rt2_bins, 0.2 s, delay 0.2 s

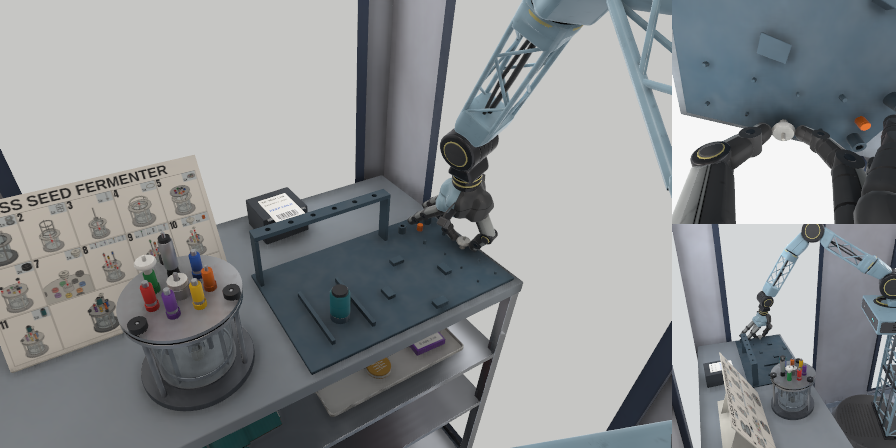R 800 -139 40, 18 -18 -97, 80 60 3, 31, tips 0 -29 176, 30 124 157, 0 25 178, -30 125 157. Camera 2 285 690, 81 -12 -58, -16 -99 -1

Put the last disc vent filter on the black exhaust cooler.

0 128 128 128 128 128 128 232 128 130 126 128 124 132 128 121 125 128 124 132
